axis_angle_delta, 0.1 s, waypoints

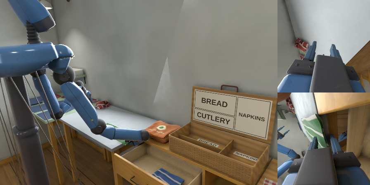R 495 -206 797, 10 86 -50, 0 -51 -86, 44. L 507 357 981, 39 15 -91, -92 3 -39, 49. Base. Camera -356 -1269 1547, 65 71 -27, 72 -69 -7

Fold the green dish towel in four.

right position: 0.0 -0.1 0.0; rotation: 0.61 -0.55 -0.56 0.1; gripper: 4.4
left position: 0.0 0.0 0.1; rotation: -0.28 -0.94 -0.20 0.9
base: 0.0 0.0 0.0
